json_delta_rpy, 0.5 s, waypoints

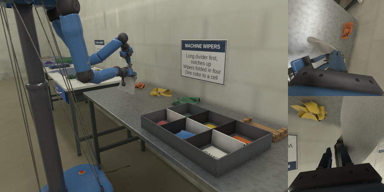R 581 93 199, 83 48 -28, -54 80 -25, 30. L 564 128 299, 35 43 -83, 90 9 43, 2. Base. Camera -175 -1385 512, 48 83 -29, 86 -51 -5

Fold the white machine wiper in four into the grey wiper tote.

{"right": {"position": {"x": 0.2, "y": 0.0, "z": -0.4}, "grip": 0.00}, "left": {"position": {"x": -0.3, "y": 0.3, "z": 0.2}, "rotation": {"roll": 0.0, "pitch": 0.0, "yaw": 0.1}, "grip": 0.00}, "base": {"forward": 0.0, "left": 0.1, "turn_left": 0.0}}
